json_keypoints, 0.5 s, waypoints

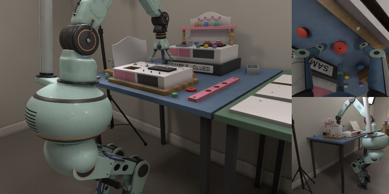R 467 19 807, 0 0 -100, -9 100 0, 77, tips 0 -47 147, 40 23 147, -40 23 147. Base. Camera -485 -850 1060, 64 69 -32, 72 -70 -7
{"arm": {"points": [466.6, 18.8, 927.5, 471.3, -29.2, 807.3, 462.6, 67.5, 807.6], "thumb": [0.0, -46.7, 146.6], "index": [40.5, 23.3, 146.7], "middle": [-40.1, 22.9, 147.1]}, "base": [0.0, 0.0, 0.000]}

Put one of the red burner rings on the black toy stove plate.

{"arm": {"points": [466.6, 17.8, 919.1, 471.8, -30.3, 799.0, 463.1, 66.8, 799.2], "thumb": [0.0, -47.0, 146.6], "index": [40.8, 23.8, 146.7], "middle": [-40.4, 23.0, 147.1]}}
